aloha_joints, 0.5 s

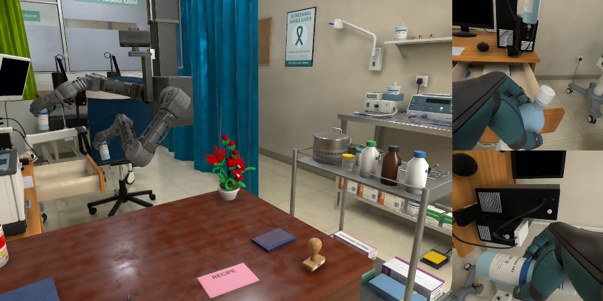R joints 105 33 -101 99 -138 98 -147, 627 -220 376, 15 -79 -59, 98 18 0, 40, tips 14 12 124, 21 67 126, 5 65 126, -13 61 121. L joints 42 11 -81 121 2 -82 112, 351 -185 177, 5 -64 -76, -100 -9 1, 36, tips 16 -14 124, 22 -63 126, 3 -67 126, -12 -67 121. Torso joints 209. Base. Camera 656 1712 618, -50 -82 -26, -85 52 0
[0.734, 0.190, -1.416, 2.107, 0.031, -1.435, 1.954, 0.38, 0.016, -0.014, 0.124, 0.022, -0.063, 0.126, 0.003, -0.067, 0.126, -0.012, -0.067, 0.121, 1.838, 0.569, -1.763, 1.729, -2.416, 1.705, -2.558, 0.41, 0.014, 0.012, 0.124, 0.021, 0.067, 0.126, 0.005, 0.065, 0.126, -0.013, 0.061, 0.121, 0.209, 0.000, 0.000, 0.000]

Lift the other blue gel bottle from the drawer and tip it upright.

[0.436, 0.404, -1.570, 2.049, -0.585, -1.026, 2.444, 0.22, 0.016, -0.044, 0.117, 0.021, -0.045, 0.119, 0.004, -0.056, 0.121, -0.012, -0.064, 0.120, 1.838, 0.569, -1.763, 1.728, -2.418, 1.705, -2.558, 0.26, 0.015, 0.044, 0.117, 0.020, 0.050, 0.120, 0.005, 0.054, 0.121, -0.012, 0.058, 0.120, 0.210, 0.000, 0.000, 0.000]
